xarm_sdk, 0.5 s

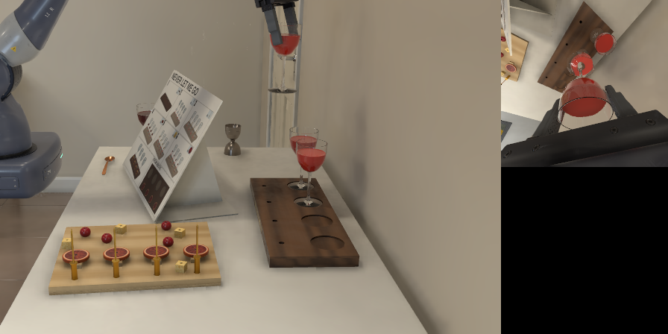R 693 4 1211, 25 -18 -95, 60 80 1, 70. Base. Camera 500 -1331 1348, 9 95 -31, 100 -8 3
arm.set_servo_cartesian([693.0, 3.6, 1211.0, 179.6, 18.1, 143.4])
arm.set_gripper_position(539)
base.move(0.0, 0.0, 0.0)

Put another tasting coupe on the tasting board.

arm.set_servo_cartesian([736.0, -91.9, 1168.3, 179.5, 18.5, 136.9])
arm.set_gripper_position(426)
base.move(0.0, 0.1, 0.0)
